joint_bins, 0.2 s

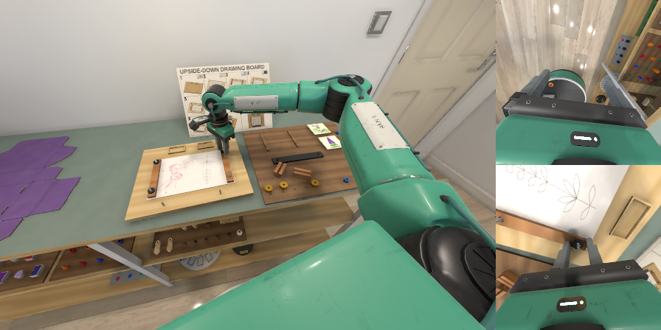R joints 97 31 -100 88 -84 84 125, 643 -141 48, 0 0 -100, 93 36 -1, 32. L joints 98 130 -93 128 -91 95 -103, 200 603 44, 0 -1 -100, 98 -19 0, 110. Torso joints 494. Base. Head -23 46. Camera 127 -30 486, 64 -28 -72, -39 -92 0

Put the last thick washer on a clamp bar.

133 130 132 130 132 133 126 89 128 128 128 128 128 128 128 255 128 128 128 128 128 128
